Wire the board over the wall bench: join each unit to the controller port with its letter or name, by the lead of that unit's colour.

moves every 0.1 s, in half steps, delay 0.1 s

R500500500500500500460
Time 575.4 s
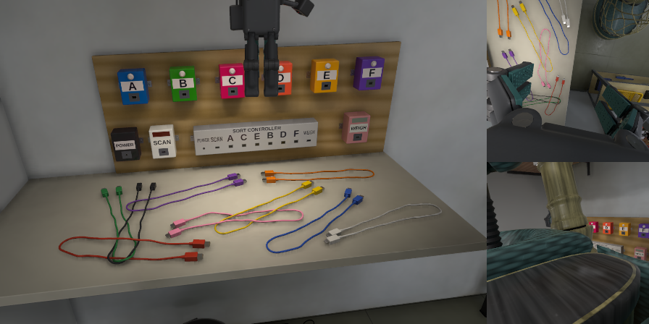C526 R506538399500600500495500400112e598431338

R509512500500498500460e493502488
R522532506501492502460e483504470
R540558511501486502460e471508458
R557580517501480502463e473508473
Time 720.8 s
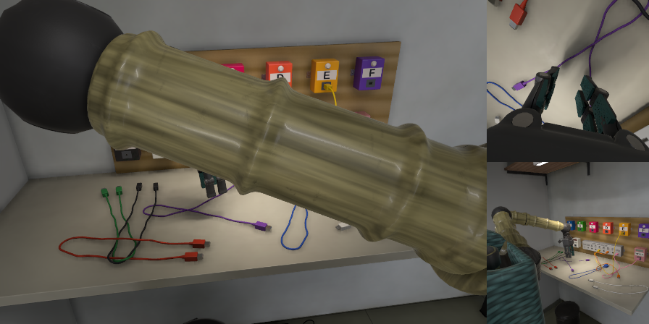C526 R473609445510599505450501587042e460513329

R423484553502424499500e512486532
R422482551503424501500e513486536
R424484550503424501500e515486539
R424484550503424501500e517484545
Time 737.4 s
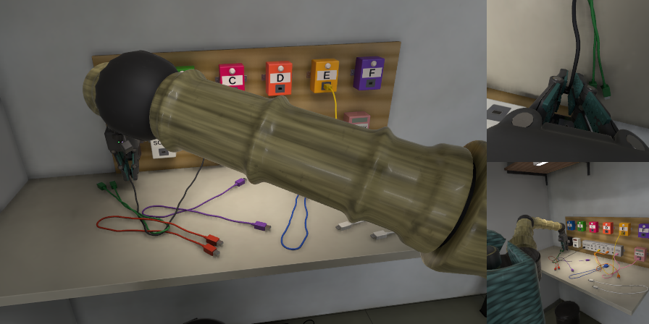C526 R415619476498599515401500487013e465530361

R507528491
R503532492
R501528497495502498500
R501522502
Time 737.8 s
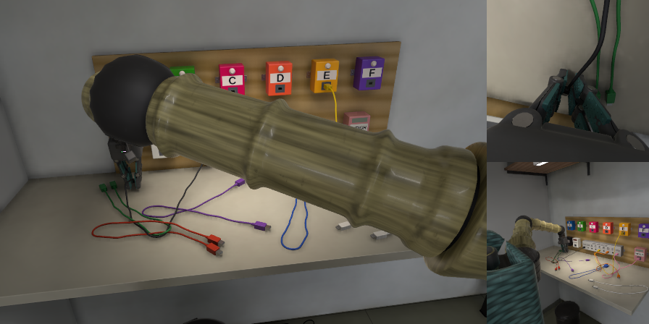C526 R416623474497599517401499487014e464531359

hold
hold
hold
hold
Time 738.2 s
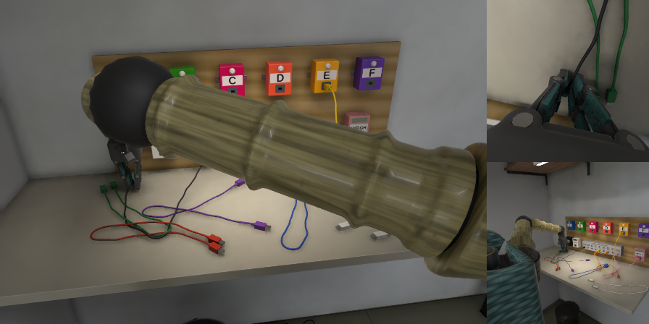C526 R416624474497599516401500487013e464532359

hold
hold
hold
R503518501
hold
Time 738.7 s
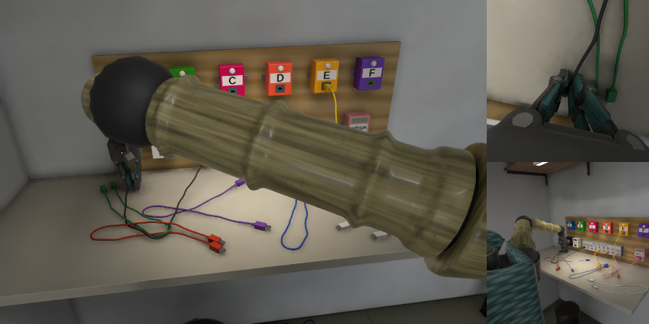C526 R416624474497599516401500487013e464532359

R504520498
R503520497
hold
hold
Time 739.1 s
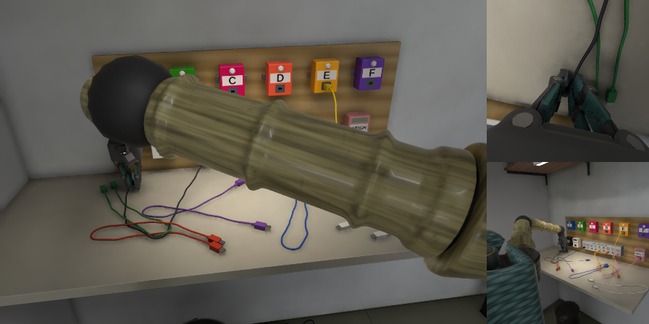C526 R416624473497598518401499487013e463531358

hold
R504518498493500499510
R503516497493500499507
R503516497
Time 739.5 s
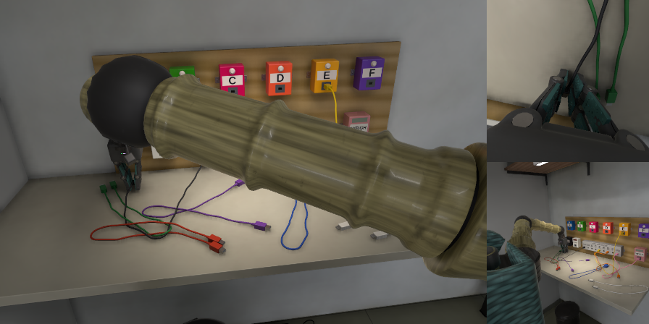C526 R416624473497598517401499487013e464531358

R502502499
R501500497
hold
hold
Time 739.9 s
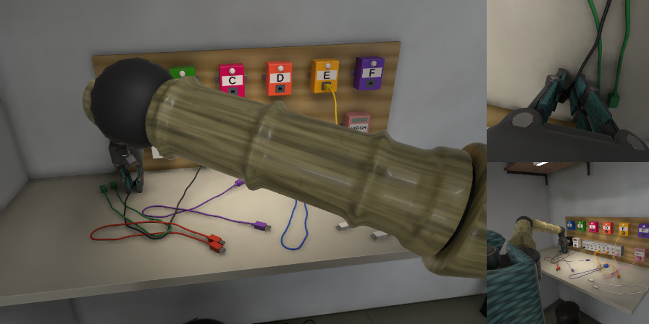C526 R416626473498599514401500487020e464532359

hold
R498498501500512500510
R497498503500524500500
R496498506500528500500e497522503
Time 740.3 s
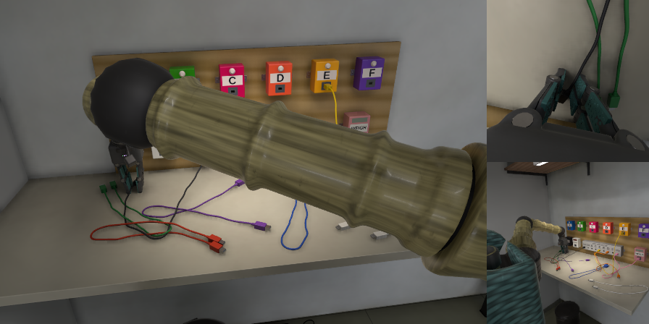C526 R416626473498599514400500490022e464532360

R496500506500526500500
R496500502500516500500
hold
hold
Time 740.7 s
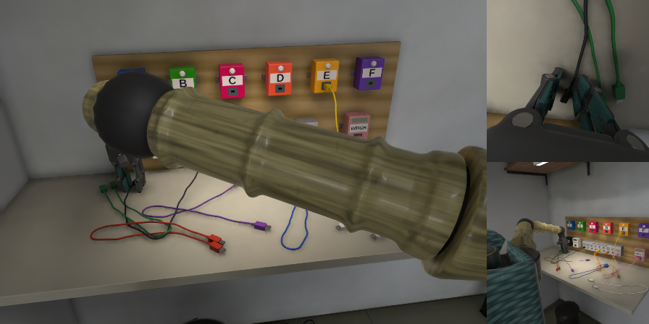C526 R415626474501599514400500508030e464536361

R499500503501500502470
R498500505
R498500505
hold
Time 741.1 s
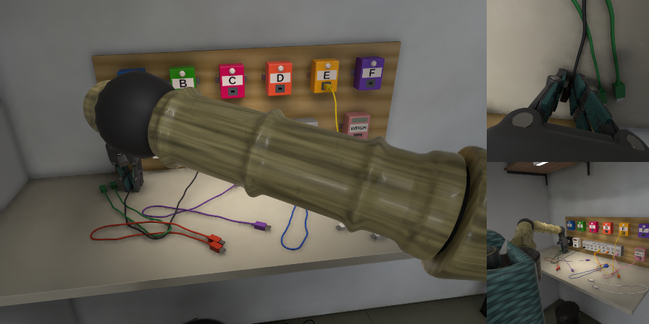C526 R415626475501599514400499508013e464536361

hold
hold
R502478490
R503454481
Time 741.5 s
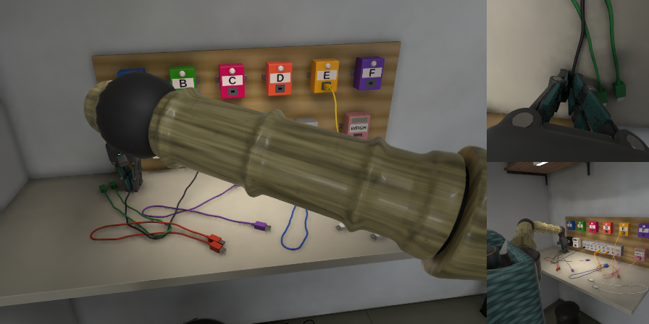C526 R415626475501599514400499508013e464536362

R502426484e499460477
R502410490
R500406496501498497500
R497416497506494498500
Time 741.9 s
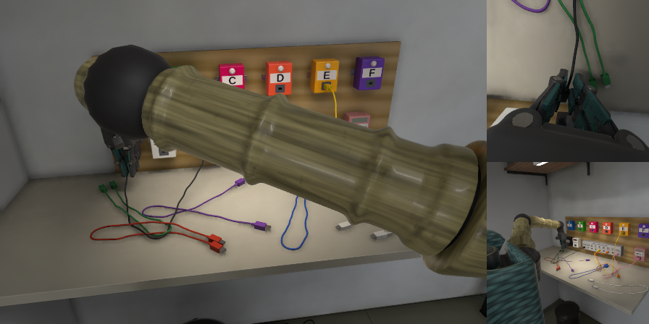C526 R415607473501599515400500507013e464525357

R483456492520478500500e488476451
R474500490533464501500e474498424
R478530499528472499500
R490538511513488499500
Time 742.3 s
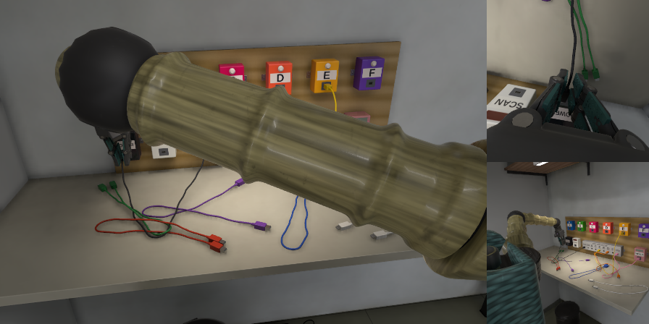C526 R411603471496596529401499490013e462522348

R501528517
R501512513
hold
R498494496
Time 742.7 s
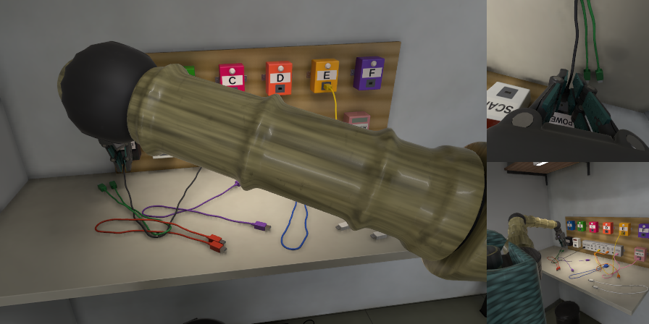C526 R411608475496595532401500487013e461525349

hold
hold
hold
hold
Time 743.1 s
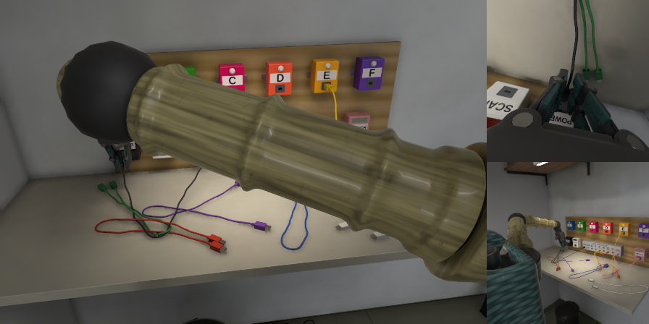C526 R411608474496595532401500487013e461525349

hold
hold
hold
R500500500
R500498504
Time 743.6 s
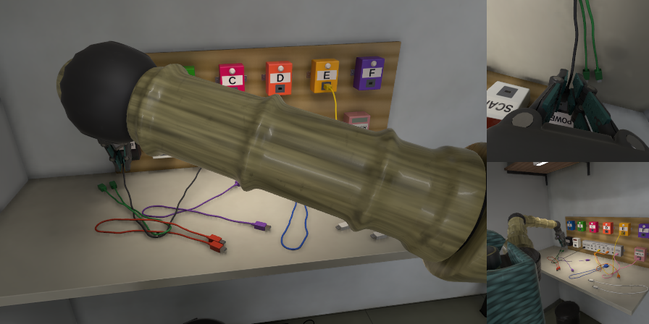C526 R411608474496595532401500487013e461525349

R499498507503500501500
R499498507
R499498507
R500498509
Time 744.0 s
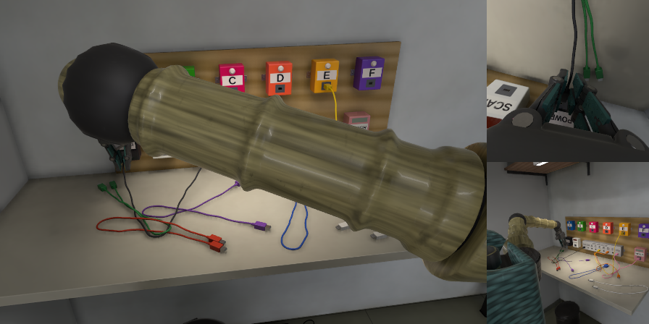C526 R410608476496594533401500487013e462526350

R500498511
R500498509
R500498509
R498498512
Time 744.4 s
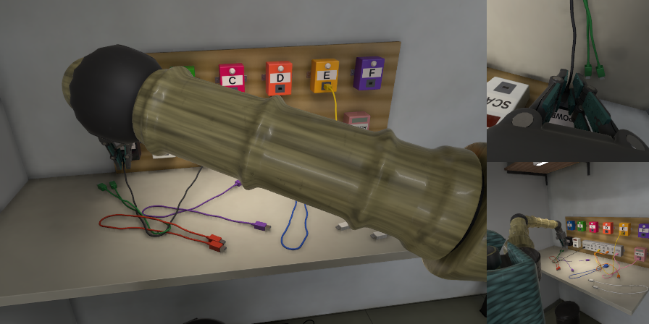C526 R410608478496595532401500487013e462527352

R498498516503498501500
R498498520
R497496523
R496496521
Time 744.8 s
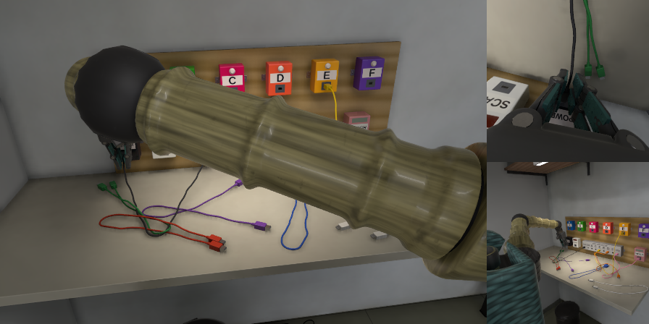C526 R410608479496595531401500487013e463528355

R498496520
R500500500500500500500
R500498500504500500500
hold
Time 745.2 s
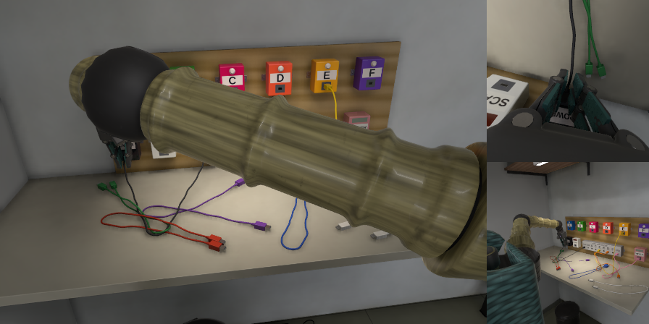C526 R410608479496595530401500487013e463527355

hold
hold
R500498500
R500496500503500501500
R499496498504500500500
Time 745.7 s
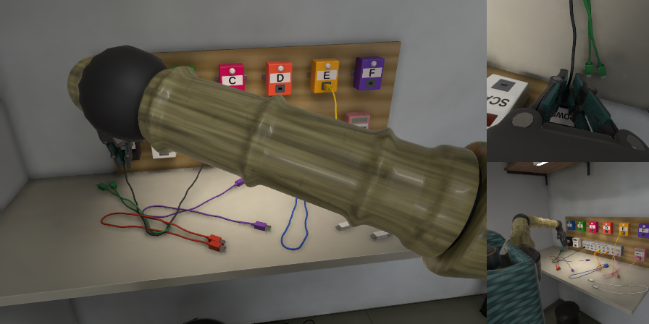C526 R410608479496595531401500487013e463527355

R501496497
hold
hold
R501494497503500501529
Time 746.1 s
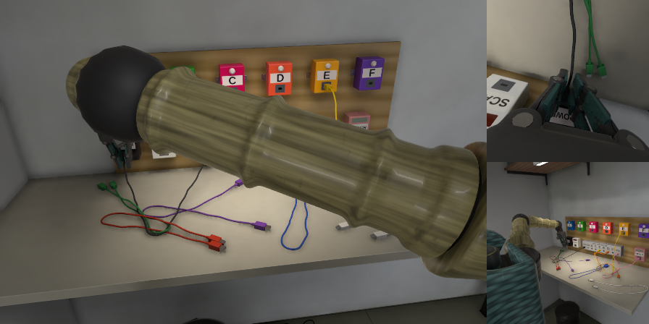C526 R410608479496595532401500487013e463527354

hold
R502496499
R502498499500500500500
hold
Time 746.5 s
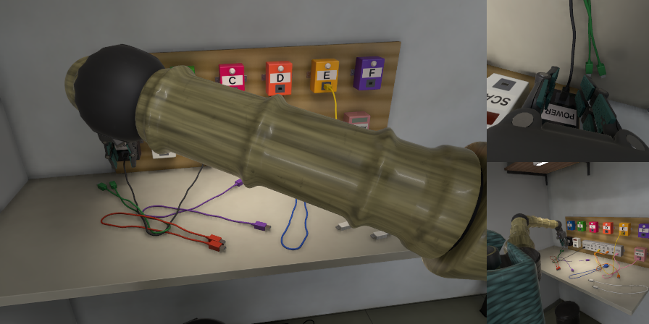C526 R410608479495594533401500487042e463527354

hold
R502486495
R503466488
R502448480
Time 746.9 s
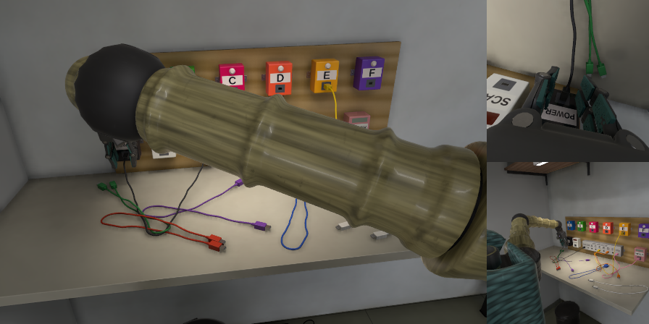C526 R410607479496594533401500487042e463526353

R504438474e500464470
R515438469500504500500e499462461
R538444466497512499500e501458456
R567460463496522500500e500458454
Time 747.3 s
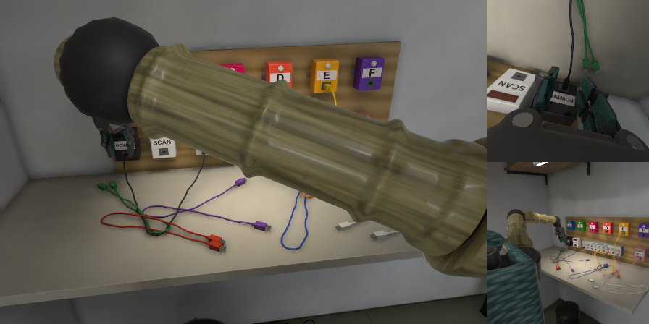C526 R412594473496594533401499489042e463516345

R600482465493536499500e500464454
R622504474491542500500e500476470
R627516486489544500500e503484488
R630522498490546502500e504490505
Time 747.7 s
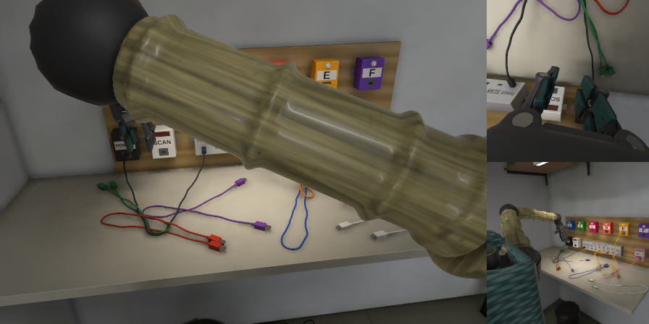C526 R431591467502596529401499511042e463510338

R631522505490546502500e507494517
R629524507490544502500e510496528
R630522509490544502500e511498535
R627522511493544503500e512496538
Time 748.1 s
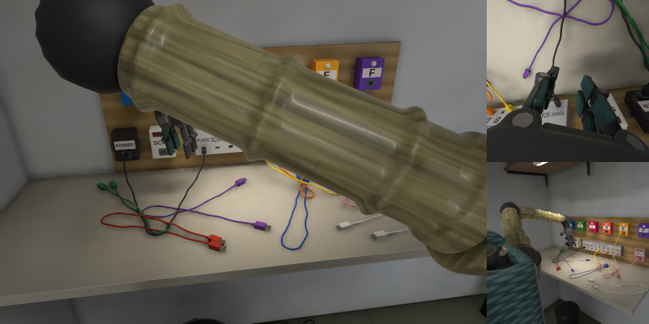C526 R458596468508598520410498543042e465508340

R623524508493542503500e516494541
R605518505493536503500e515496539
R578512503495526504500e511500530
R545506502498516501500e508500518
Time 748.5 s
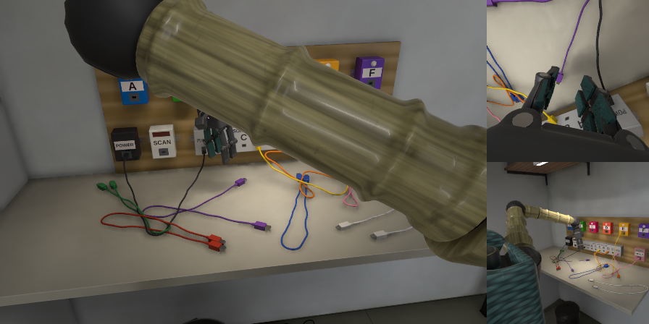C526 R484600470510599512427499568042e468506349

R518502501e503500507
Re498504501
R499498498500500500500
hold
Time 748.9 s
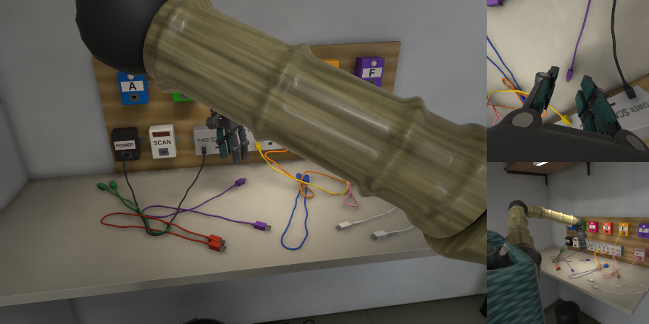C526 R490601471510599510432499573042e469506351

hold
hold
R501516502500498500488
R500536504500496500500
R499556507500494500500
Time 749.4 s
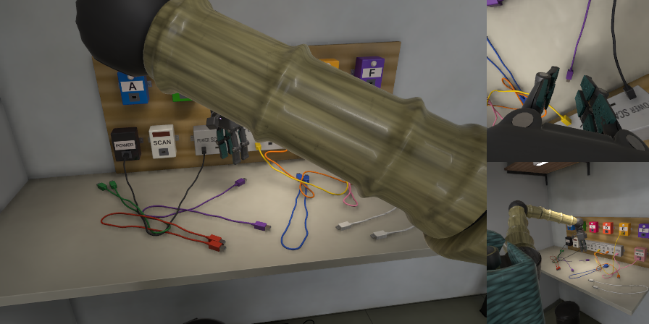C526 R490604471510599510431499573031e469507353

R498566510500492500500e493536520
R499566507500492500500e493538520
R498560505
R499548503500498500500
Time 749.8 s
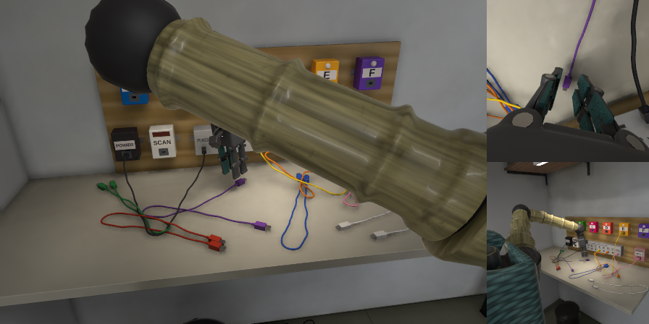C526 R490618473509599510428500569030e468515357

R500538500
R499526498
R501514497
R501504497
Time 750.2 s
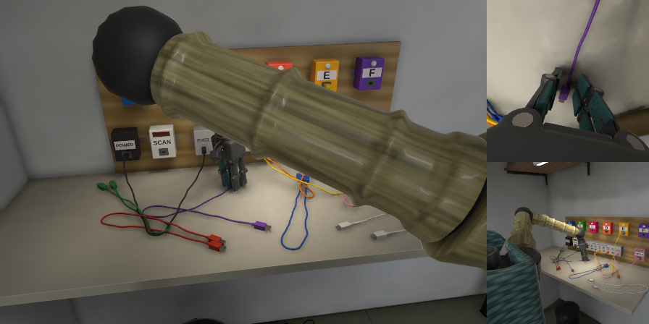C526 R489626474509599510427500569030e468517359

hold
hold
R500500500500500500470
hold
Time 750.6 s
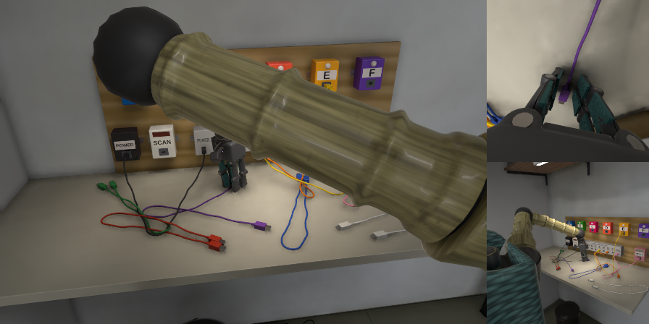C526 R490626473509599510427500569030e468517359

hold
hold
hold
hold
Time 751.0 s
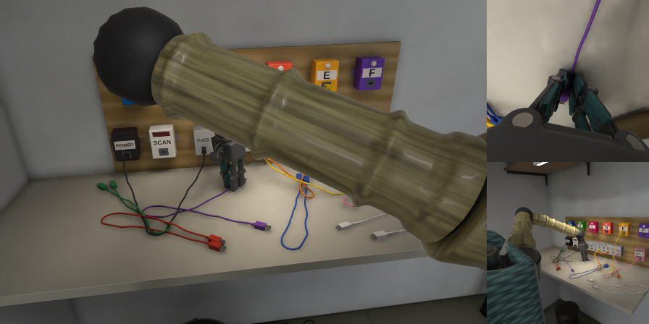C526 R490626474509599510427500569016e468517360

R501488497
R501470497e500488489
R501446497e501480487
R499426498e504468483
R500416500e507460482
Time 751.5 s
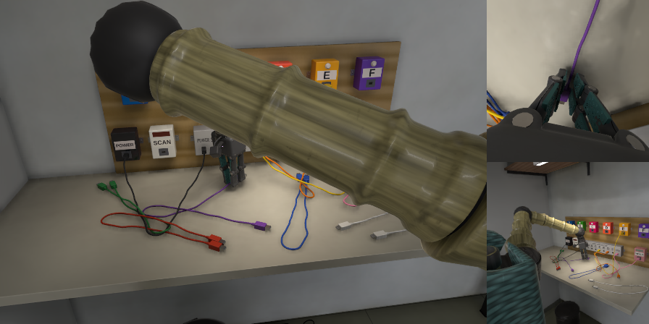C526 R490618473509599510427500569016e468513357

R502416499e510460483
R519426503500490500500e516456491
R548440510502476499500
R580460518500464500500
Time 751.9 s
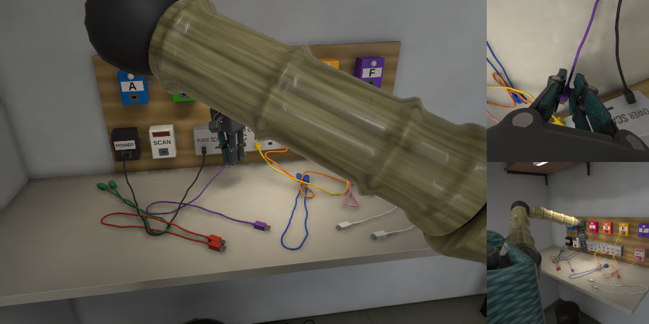C526 R491603474509599511425500567016e470506355

R602482524499452498500e557438547
R610496527500448500500e566442557
R611502526500446500500e575442561
R611500526502446499500
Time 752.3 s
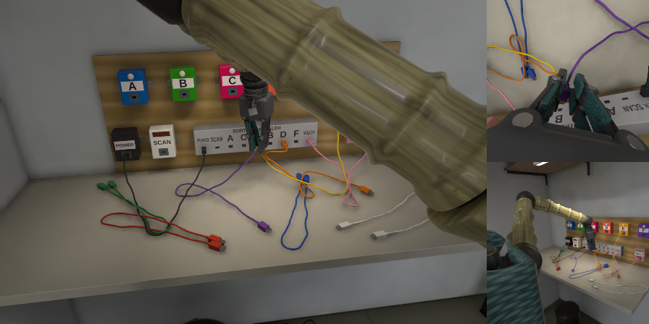C526 R511598479505599513408499539016e482492364

R611498526502446499500
R601506526501450497500e589456564
R583522530501458497500e575480563
R552532530501472497500e554500555
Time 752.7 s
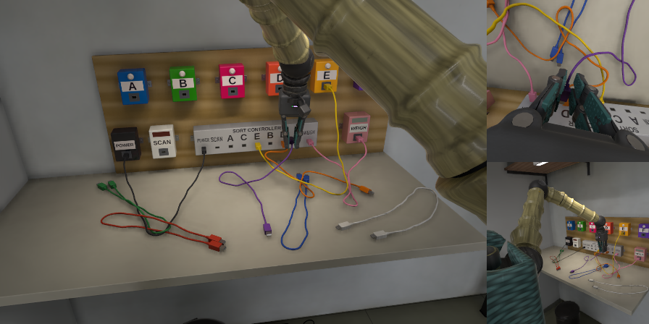C526 R536599486499599514400500496016e506479382

R523536523500488500500e528512540
R505526515e508516523
R499510507e500510511
R498496501e499504503
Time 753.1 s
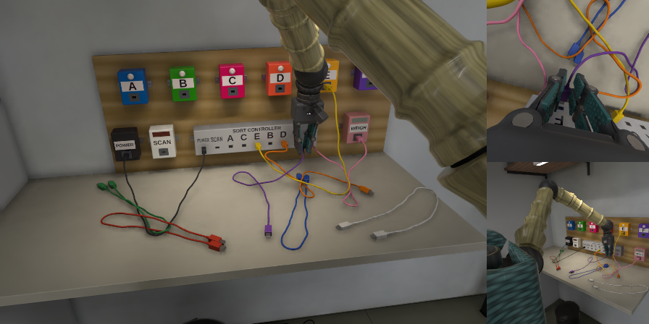C526 R541606491498599514401500487016e510481388

R498492496
hold
hold
hold
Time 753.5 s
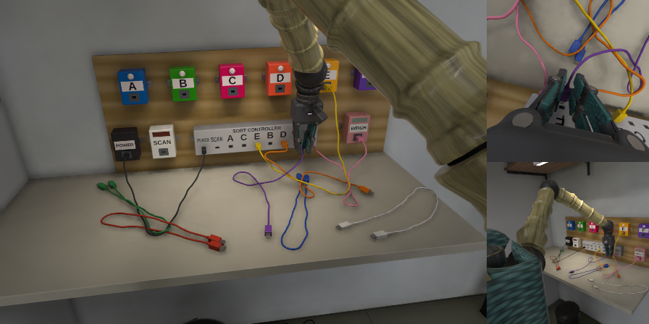C526 R541606492498599514401500487016e510480387

hold
hold
hold
hold
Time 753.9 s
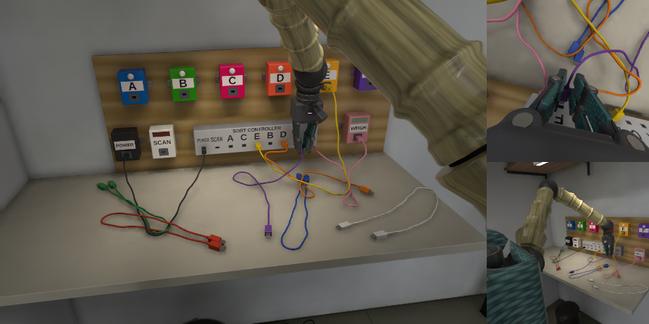C526 R541605491498599514401500487016e509480387

R501508506500498500500
R501510508
hold
hold
